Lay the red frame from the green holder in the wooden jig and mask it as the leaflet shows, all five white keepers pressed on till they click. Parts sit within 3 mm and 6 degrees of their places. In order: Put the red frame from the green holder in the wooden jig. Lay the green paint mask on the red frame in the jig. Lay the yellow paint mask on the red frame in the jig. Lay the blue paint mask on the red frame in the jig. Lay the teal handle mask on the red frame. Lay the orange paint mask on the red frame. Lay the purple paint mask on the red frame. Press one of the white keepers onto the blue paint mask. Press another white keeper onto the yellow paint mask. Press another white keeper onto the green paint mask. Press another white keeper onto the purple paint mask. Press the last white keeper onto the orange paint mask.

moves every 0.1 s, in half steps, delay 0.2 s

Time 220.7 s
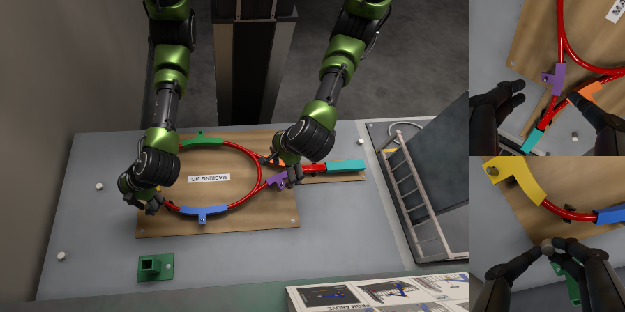C562 R446683306496598483599501485009t500486645i512515646m488508646e464609397 L539677332509598485457518588063t500541645i512461647m488461647e577609403

R646478472499450498500
R640484474499456498500
R612496481499468498500
R578506487501480497500
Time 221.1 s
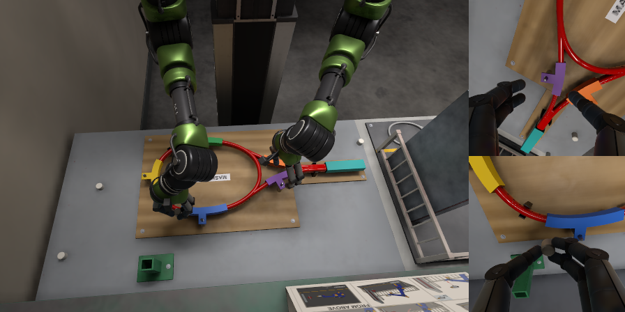C562 R469680302501599483599501512009t500486645i512515646m488508646e462609395 L539677332509598485457518588063t500541645i512461647m488461647e577609403

R544510493
Rt500504499i500494498m500499500
hold
hold
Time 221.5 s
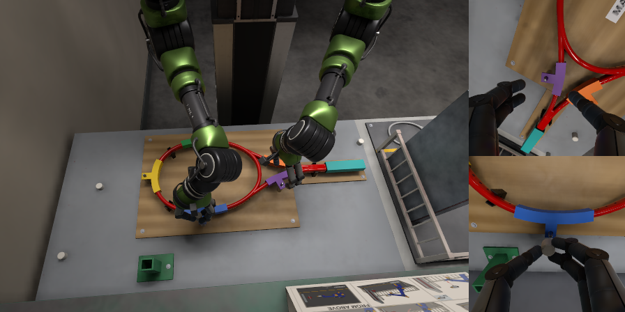C562 R478681300503599484598500521009t500486645i512515646m488508646e462610391 L539677332509598485457518588063t500541645i512461647m488461647e577609403

Rt500505498
hold
R501500502
R501510502
